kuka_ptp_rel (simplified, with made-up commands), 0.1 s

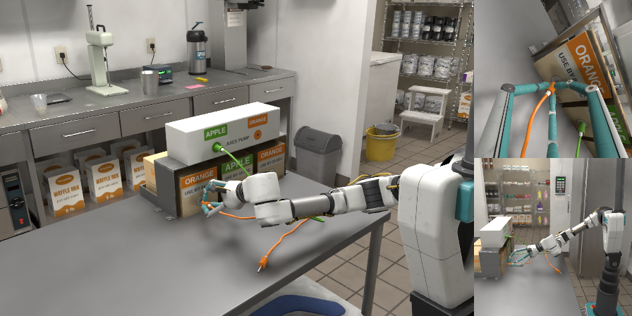R joints 62 3 -83 96 -1 -84 138, 696 194 48, 86 14 -50, 39 -81 43, 13, tips 0 -14 197, 8 4 197, -14 7 198. Torso joints 285. Camera -355 718 667, 79 -48 -37, -52 -85 -1

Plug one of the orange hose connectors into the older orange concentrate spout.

GRIP(0.5)
SET_thumb({thumb_x 0.0, thumb_y 1.0, thumb_z -1.0})
SET_index({index_x -1.4, index_y -1.2, index_z -1.1})
SET_middle({middle_x 1.7, middle_y -1.4, middle_z -2.0})
